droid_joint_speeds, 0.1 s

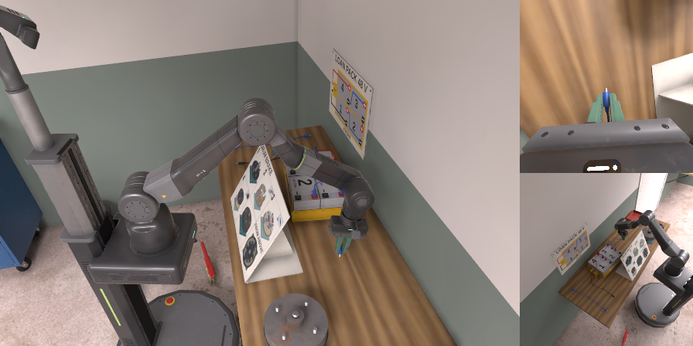R joints -6 65 57 -2 68 94, 675 -4 61, -17 -5 -98, -98 -6 17, 12. Torso joints 523. Base. Camera 525 -834 1013, -9 79 -61, 100 7 -6

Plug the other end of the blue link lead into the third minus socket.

[-0.01, -0.07, -0.16, 0.65, 0.31, -0.52, 1.00, 0.000, 0.000, 0.000, 0.00]
